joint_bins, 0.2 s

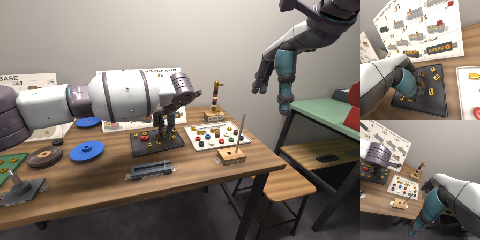R joints 136 58 -67 122 -102 97 -120, 659 -217 283, 0 0 -100, 100 0 0, 119, tips 21 -14 152, 30 130 154, 6 130 155. L joints 129 27 -92 92 58 -103 110, 850 87 43, 0 0 -100, -66 -75 0, 3, tips 21 -41 153, 24 -74 155, 9 -54 86. Torso joints 287. Camera 267 3 424, 88 2 -48, 3 -100 0

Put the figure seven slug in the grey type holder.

128 128 128 128 128 128 128 255 128 128 128 128 128 128 128 128 128 133 136 130 139 128 137 108 0 128 128 128 128 128 128 128 128 126 128
